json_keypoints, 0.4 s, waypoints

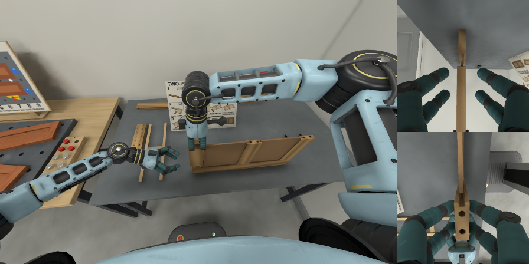R 397 -27 264, -1 2 -100, -100 0 1, 12, tips 19 -15 130, 19 13 130, -19 13 131, -19 -15 131. L 401 66 132, 0 -88 -48, 100 0 0, 38, tips 19 27 131, 19 -27 131, -19 -27 131, -19 27 131. Base. Camera 130 -7 666, 62 -7 -78, -10 -99 0
{"right": {"points": [398.3, -29.6, 384.3, 412.7, -27.2, 264.2, 380.8, -27.0, 264.6], "thumb": [18.6, -15.2, 130.0], "index": [18.6, 12.9, 130.3], "middle": [-18.6, 13.1, 130.8], "ring": [-18.6, -15.1, 130.9]}, "left": {"points": [401.3, 171.8, 189.4, 429.9, 66.3, 132.0, 371.9, 66.5, 132.0], "thumb": [18.6, 27.4, 130.8], "index": [18.6, -26.8, 131.3], "middle": [-18.6, -27.2, 131.2], "ring": [-18.6, 27.2, 131.0]}, "base": [0.0, 0.0, 0.000]}

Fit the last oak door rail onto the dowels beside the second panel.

{"right": {"points": [399.6, -36.4, 384.0, 408.1, -33.2, 263.9, 388.1, -33.1, 264.1], "thumb": [18.6, 8.8, 117.9], "index": [18.6, -25.0, 102.3], "middle": [-18.6, -26.8, 100.8], "ring": [-18.6, 25.9, 101.9]}, "left": {"points": [401.2, 171.6, 189.5, 430.0, 66.2, 132.0, 371.7, 66.4, 132.1], "thumb": [18.6, 27.1, 131.3], "index": [18.6, -27.1, 131.4], "middle": [-18.6, -26.9, 131.5], "ring": [-18.6, 26.7, 131.4]}, "base": [0.2, 0.2, 0.000]}
